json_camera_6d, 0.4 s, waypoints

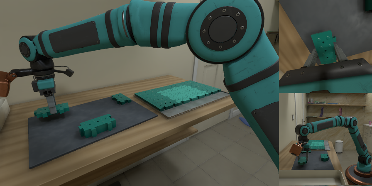R -341 56 591, 3 93 36, 47 31 -83, 55. Camera 316, -2 -93 -36
{"arm": {"position": [-0.341, 0.056, 0.591], "rotation": [0.882, -0.191, 0.430, 0.470, 0.309, -0.827], "gripper": 0.055}}

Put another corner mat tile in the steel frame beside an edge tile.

{"arm": {"position": [-0.228, 0.033, 0.593], "rotation": [0.975, 0.056, -0.213, -0.219, 0.356, -0.909], "gripper": 0.047}}
